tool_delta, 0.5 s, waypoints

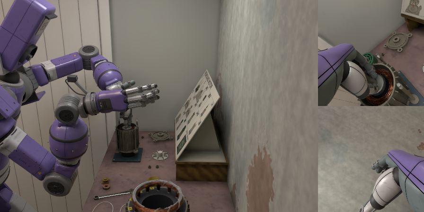R -50 257 860, 79 -18 59, 58 -10 -81, 96, tips 15 -12 123, 21 106 124, 4 106 125, -13 107 122. L -152 582 1318, -2 100 1, -14 0 -99, 11, tips 15 -33 124, 23 -57 125, 6 -60 125, -10 -40 65. Base. Camera 747, 0 35 94, 100 0 0

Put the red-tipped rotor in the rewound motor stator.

R499500501500500500500t500500500 L498500515500499500499t501498500i500500500m500500500r500500499
